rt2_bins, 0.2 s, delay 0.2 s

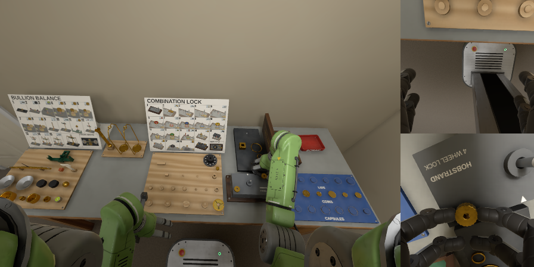R 434 -286 72, 0 0 -100, 34 94 0, 20, tips 19 -19 131, 18 17 131, -18 10 128, -18 -10 128. L 189 187 120, 0 0 -100, 0 -100 0, 126, tips 18 74 147, 18 -74 147, -18 -74 147, -18 74 147. Base. Camera 106 2 796, 61 1 -79, 2 -100 0

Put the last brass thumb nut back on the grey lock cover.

0 122 125 128 128 128 38 246 128 129 128 128 127 128 128 127 128 128 129 128 128 128 128 128 128 128 0 128 128 128 128 128 128 128 128 128 128 128 128 128 128 128
